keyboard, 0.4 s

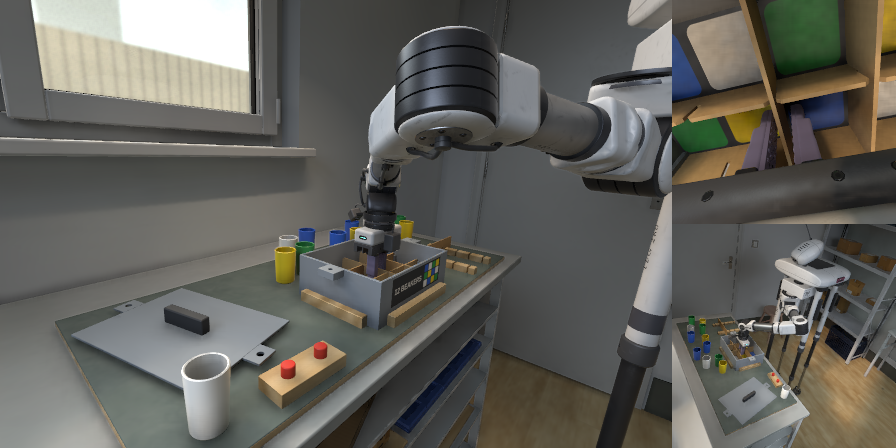R 98 280 681, 0 100 0, 66 0 75, 15. Base. Camera 315, 1 22 97, 100 -4 0

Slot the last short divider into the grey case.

> r7
